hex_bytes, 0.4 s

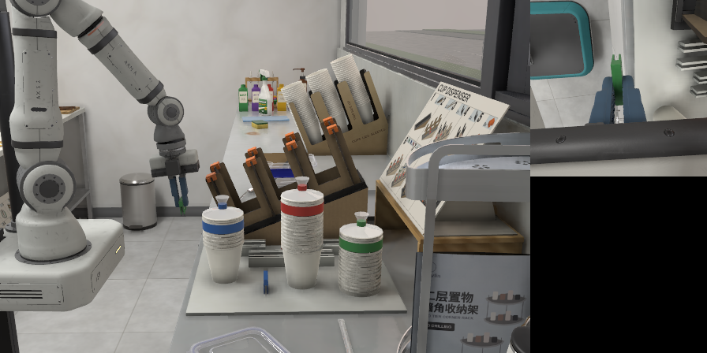R -210 433 1361, 12 99 0, 99 -12 2, 8. Camera 573, 0 26 96, 100 1 0

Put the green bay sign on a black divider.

B1F93E61E694819820FFF
